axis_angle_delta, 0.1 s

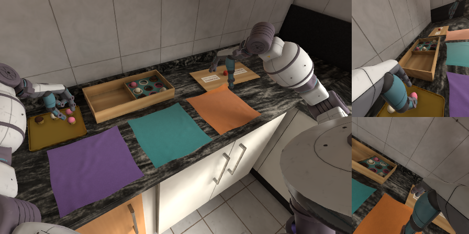R 746 -267 171, 0 0 -100, 100 0 0, 119, tips 21 -14 152, 30 130 154, 6 130 155. L 897 401 71, -18 -19 -97, -71 70 0, 19, tips 21 -30 153, 23 -86 154, 8 -54 93. Base. Camera 166 326 662, 61 -38 -70, -47 -88 7

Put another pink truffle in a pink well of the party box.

right position: 0.0 0.0 0.0
left position: 0.1 -0.1 -0.6; gripper: 2.2; thumb: 0.0 0.3 0.0; index: -0.1 -0.3 0.0; middle: 0.0 0.0 0.0
